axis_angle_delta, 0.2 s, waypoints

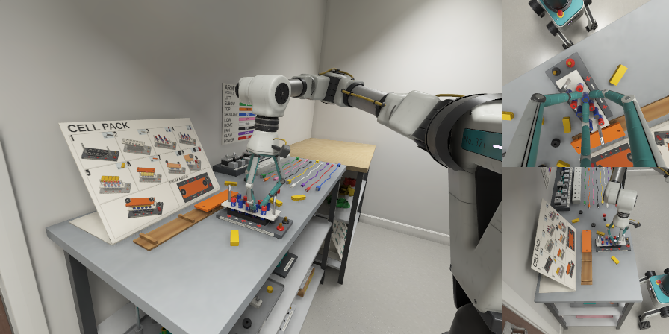R 460 -140 65, 7 -2 -100, 92 40 5, 18, tips 0 -14 198, 13 8 200, -14 9 200. Base. Camera 278 393 325, 35 -90 -27, -93 -37 5

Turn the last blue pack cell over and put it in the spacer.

position: 0.0 0.1 0.3; rotation: -0.08 0.14 -0.99 0.1; gripper: 2.6; thumb: 0.0 -0.7 0.1; index: 0.5 0.3 0.0; middle: -0.5 0.2 0.0
base: 0.0 0.0 0.0
